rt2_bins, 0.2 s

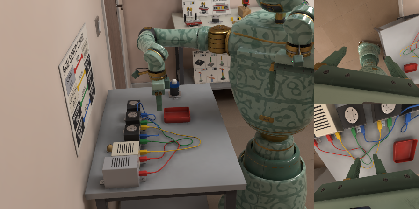R 402 -355 169, 1 1 -100, -82 -57 -1, 36. L 437 146 347, 0 0 -100, 0 -100 0, 110. Base. Camera 1422 345 829, -73 -50 -47, -54 84 -6

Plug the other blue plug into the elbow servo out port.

0 123 135 140 129 128 128 172 128 128 128 128 128 128 0 128 128 128
